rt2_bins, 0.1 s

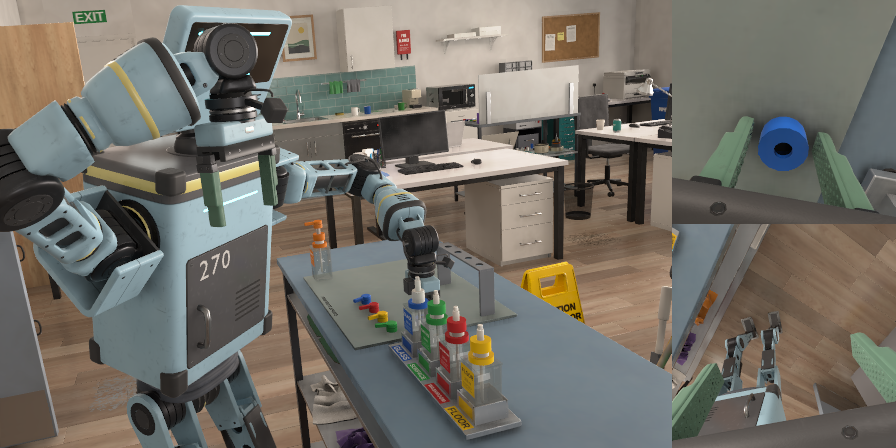R 361 -269 1335, 0 0 -100, 0 -100 0, 110. L 339 415 872, 0 -1 -100, 71 -71 0, 52. Base. Camera 886 -922 1515, -49 84 -25, 87 48 -9

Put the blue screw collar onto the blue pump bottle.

0 128 128 128 128 128 128 0 128 128 128 128 128 128 228 128 128 128
